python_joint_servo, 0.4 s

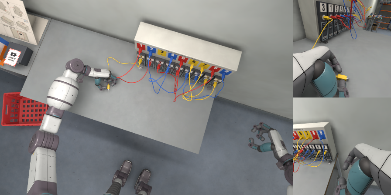R joints 39 71 -35 97 99 -49 19, 651 -403 263, -9 59 -80, 100 5 -7, 13, tips 24 35 133, 26 82 135, 9 55 93. L joints 29 38 -11 64 89 -83 -41, 601 396 0, -38 -46 -80, -77 63 0, 13, tips 25 -35 133, 26 -82 135, 9 -54 93. Torso joints 567. Base. Camera 463 57 1286, 14 7 -99, 43 -90 -1
right.servo_j([0.685, 1.236, -0.615, 1.690, 1.724, -0.857, 0.331])
right.gripper.move(0.013)
right.move_thumb(0.024, 0.035, 0.133)
right.move_index(0.026, 0.082, 0.135)
right.move_middle(0.009, 0.055, 0.093)
left.servo_j([0.502, 0.661, -0.186, 1.111, 1.561, -1.456, -0.707])
left.gripper.move(0.013)
left.move_thumb(0.025, -0.035, 0.133)
left.move_index(0.026, -0.082, 0.135)
left.move_middle(0.009, -0.054, 0.093)
torso.move(0.567)
base.move(0.000, 0.000, 0.000)

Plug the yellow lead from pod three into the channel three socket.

right.servo_j([0.687, 1.235, -0.615, 1.690, 1.722, -0.859, 0.332])
right.move_index(0.025, 0.083, 0.135)
right.move_middle(0.008, 0.054, 0.093)
left.servo_j([0.505, 0.658, -0.188, 1.101, 1.560, -1.455, -0.715])
left.gripper.move(0.012)
left.move_thumb(0.024, -0.034, 0.133)
left.move_index(0.026, -0.080, 0.135)
left.move_middle(0.009, -0.054, 0.092)
